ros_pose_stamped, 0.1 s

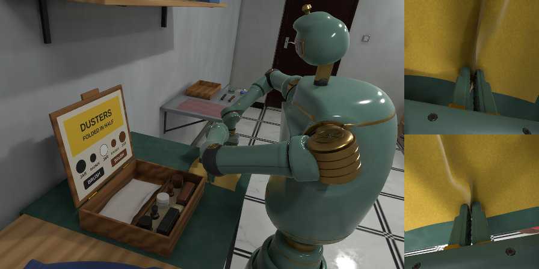R 327 -368 14, 1 0 -100, 99 -16 0, 4. L 360 -165 14, 0 0 -100, -99 15 0, 7. Base. Camera 296 839 688, 11 -90 -43, -98 -17 10
right_pose: {position: {x: 0.3272, y: -0.3683, z: 0.0137}, orientation: {x: 0.760, y: 0.650, z: 0.003, w: 0.000}}
right_gripper: {position: 0.0042}
left_pose: {position: {x: 0.3596, y: -0.1649, z: 0.0136}, orientation: {x: 0.651, y: -0.759, z: 0.002, w: 0.001}}
left_gripper: {position: 0.0071}
base: {forward: 0.0000, left: 0.0000, turn_left: 0.000}

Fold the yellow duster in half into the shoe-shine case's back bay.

right_pose: {position: {x: 0.3276, y: -0.3685, z: 0.0132}, orientation: {x: 0.760, y: 0.650, z: 0.001, w: -0.004}}
right_gripper: {position: 0.0000}
left_pose: {position: {x: 0.3598, y: -0.1649, z: 0.0122}, orientation: {x: 0.652, y: -0.759, z: 0.007, w: 0.004}}
left_gripper: {position: 0.0069}
base: {forward: 0.0001, left: 0.0000, turn_left: 0.000}
